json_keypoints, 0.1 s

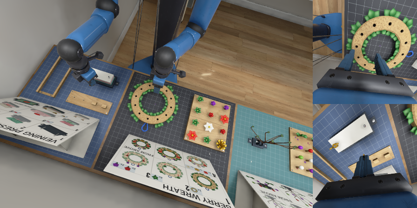R 530 -86 105, 1 0 -100, 12 99 0, 3. L 368 193 98, 0 0 -100, 98 22 0, 60. Base. Camera 693 300 758, -33 -9 -94, -50 86 9
{"right": {"points": [529.5, -86.3, 224.7, 528.8, -97.7, 104.7, 531.6, -75.0, 104.7]}, "left": {"points": [367.4, 193.6, 218.1, 406.5, 202.0, 98.1, 328.7, 184.5, 98.1]}, "base": [0.0, 0.0, 0.000]}

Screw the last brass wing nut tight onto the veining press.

{"right": {"points": [481.6, -71.7, 222.9, 480.1, -81.7, 102.9, 482.6, -61.8, 102.9]}, "left": {"points": [367.5, 193.5, 218.1, 406.6, 201.9, 98.2, 328.9, 184.4, 98.1]}, "base": [-0.1, 0.1, 0.000]}
